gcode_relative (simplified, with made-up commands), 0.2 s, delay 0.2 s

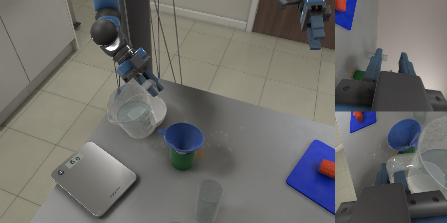R 601 -321 1104, 75 30 -59, 23 -95 -19, 14. L 797 93 1230, 76 -60 -26, 9 -30 95, 36. Camera 1163 -662 1760, -54 37 -75, 56 83 0

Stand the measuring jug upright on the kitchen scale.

T1 G91 G1 X15.9 Y-41.2 Z-17.6 A-3.4 B-1.1 C-2.3 S0.0
